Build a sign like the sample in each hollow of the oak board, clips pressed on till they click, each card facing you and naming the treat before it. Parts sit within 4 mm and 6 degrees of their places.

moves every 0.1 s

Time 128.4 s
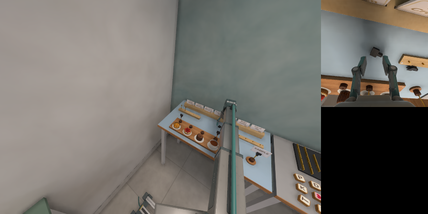C538 R642689421496599488591499459042e634632408

R500498502472454505500
R500498503471454502500
R501498503471455498500
R502498503472456495500
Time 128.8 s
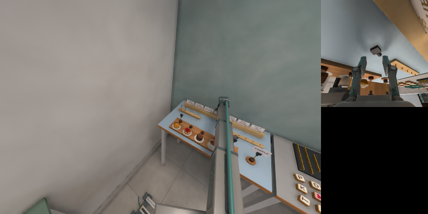C538 R643688422507589456599499514042e629636425

R502498503474458492500
R502498504478463491500
R501498503483471492500
R501499503489480494500
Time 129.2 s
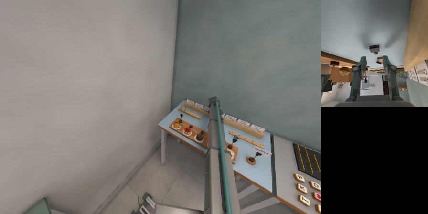C538 R643688423535575443585500552042e615643432

hold
hold
hold
hold
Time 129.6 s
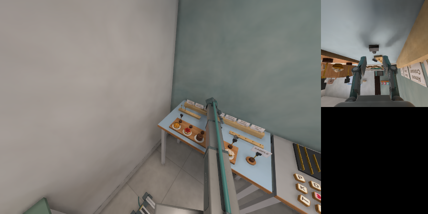C538 R643688424543571444580500560042e611645432

hold
R500507499
R500514499
R500519499
R500519500
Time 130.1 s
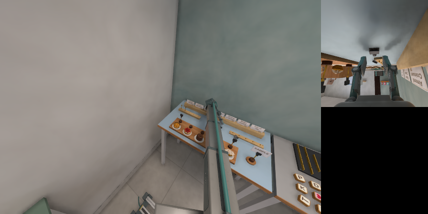C538 R643691423543571444580500560042e611648432

R500513500
R500507500
hold
hold
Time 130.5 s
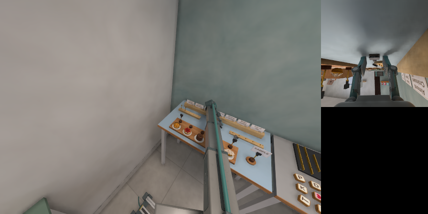C538 R643694423543571444580500560042e611651432

R500500500500501500460
R500500500500501500460
R500500500500500500460
R500500500500500500500
R500500500500500500466
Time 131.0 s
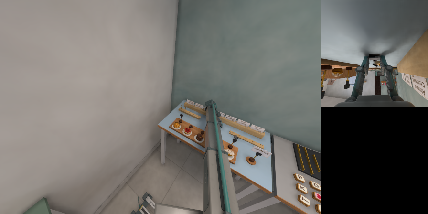C538 R643694423542571443580500560026e611651432

hold
hold
hold
hold
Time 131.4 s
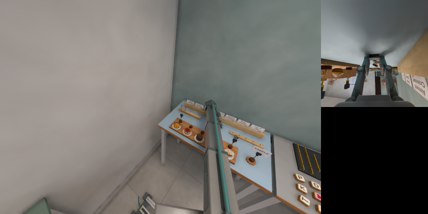C538 R643694423542571443580500560025e611651432

hold
R499492501501500501500
R495484503503501502500
R484479511508503506500
R470479520516506511500
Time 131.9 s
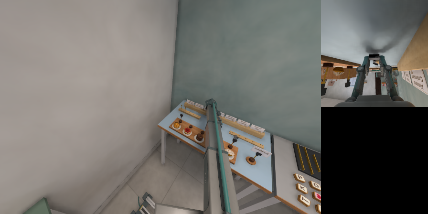C538 R642690424540573445581500559025e611646432

R452480531525509516500
R439479541533512520500
R429477547539514522500
R425475550542514523500
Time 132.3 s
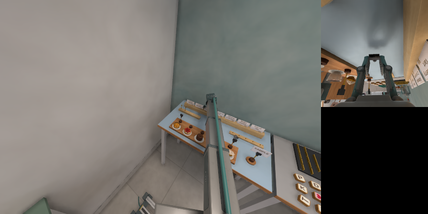C538 R626684435520592467587499550025e607631430

R423474552544515522500
R423473552545515521500
R423472553546515519500
R424472553547515517500
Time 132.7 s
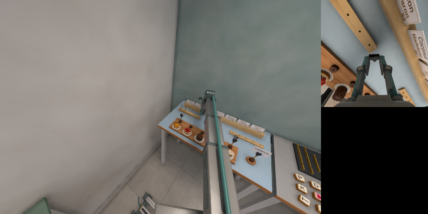C538 R602677451497599511594499535025e597621421

R425472552548515515500
R428472550547515513500
R435476544543513510500
R446482537536511508500
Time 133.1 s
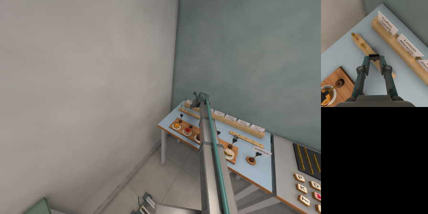C538 R580668466489581557598500520025e581623410

R462495526526508505500
R476507516517505503500
R489510508
R495508503
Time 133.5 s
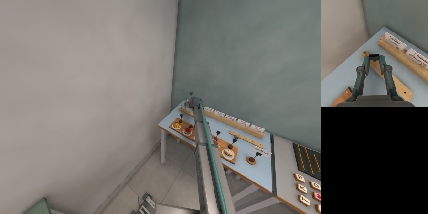C538 R570668473490566575599500513025e572630406

hold
hold
hold
R500507500
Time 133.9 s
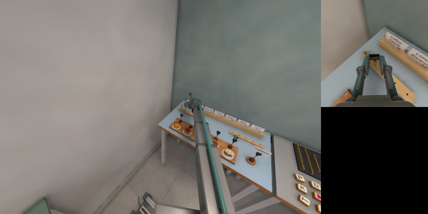C538 R570669473490565576599500513025e572631406

R501512499
R501516499
R501516499
R500515500
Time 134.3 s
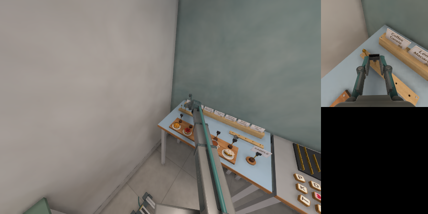C538 R570673473490565576599500513025e572635405

R500514501
R500512502
R500514502
R500514502
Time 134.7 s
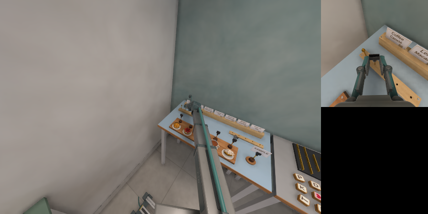C539 R568675474491563577599500512025e570637406

hold
hold
hold
R499507501
R500499500
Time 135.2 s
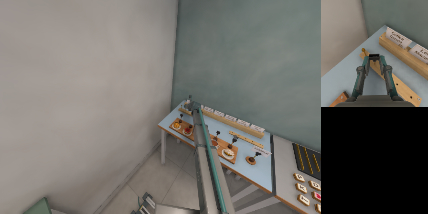C538 R570675474490563577599500512025e572638406

R500488500
R500478498
R503473491499503500500
R506477479500506500500
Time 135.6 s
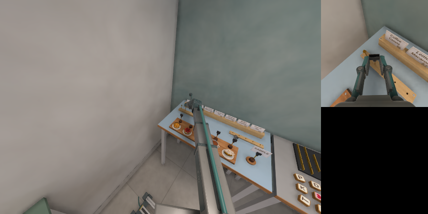C538 R570669472491565575599500512025e572632405

R512487460500512500500
R517492443500517500500
R522495427500522500500
R524496418500525500500
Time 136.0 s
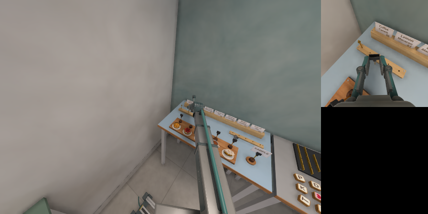C538 R576666455504565576600500494025e570629390

R526498414500527500500
R526497412500527500500
R526497412500527500500
R526497412500527500500
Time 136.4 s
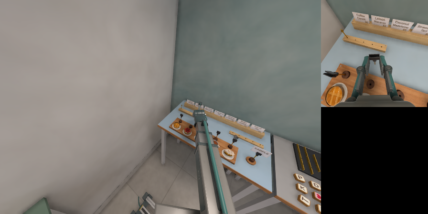C538 R584666428525565572594501466025e566629365

R526498415500526499500
R524498421500525499500
R520499435500520499500
R514499452500515500500
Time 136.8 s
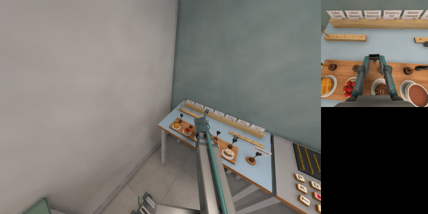C538 R591665404543564564583500444025e563628345

R509500471500510500500
hold
hold
hold
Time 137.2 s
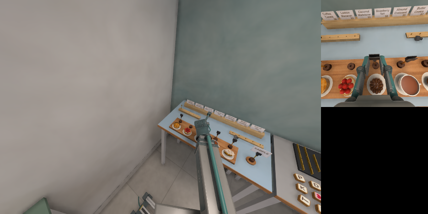C538 R593665399547565561579500439025e562628340

R500500500
hold
R500501500
R500506500499500500500
R500512499
R500515499
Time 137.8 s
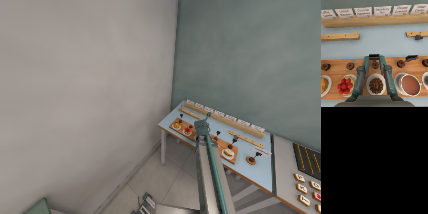C538 R593667399547565560579500439025e562629340

R500516499
R500515500
R500514500
R500510500
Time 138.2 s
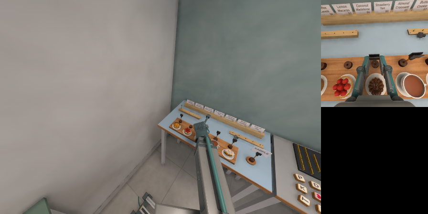C538 R593672399547565560579500439025e562633340

hold
hold
hold
R500500500500499500513
hold
